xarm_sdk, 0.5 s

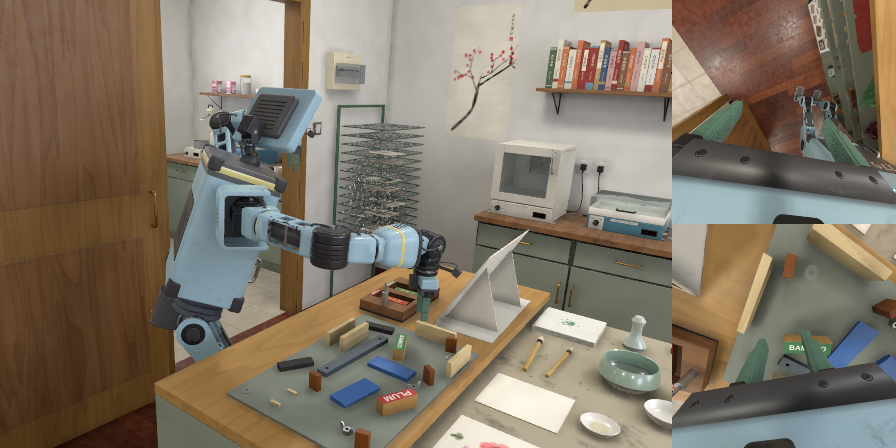R 504 -490 116, 0 0 -100, -24 -97 0, 46. L 305 373 401, 0 0 -100, 0 -100 0, 110. Base. Camera -164 -1739 742, 29 92 -26, 96 -29 4
right.set_servo_cartesian([504.0, -489.8, 116.0, -179.9, 0.3, -13.9])
right.set_gripper_position(358)
left.set_servo_cartesian([304.7, 373.0, 401.5, 179.9, -0.1, 0.0])
left.set_gripper_position(850)
base.move(0.0, 0.0, 0.0)

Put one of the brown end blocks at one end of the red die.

right.set_servo_cartesian([459.5, -620.0, 92.5, -180.2, 0.4, 1.1])
left.set_servo_cartesian([304.6, 372.9, 401.7, 180.0, -0.1, 0.0])
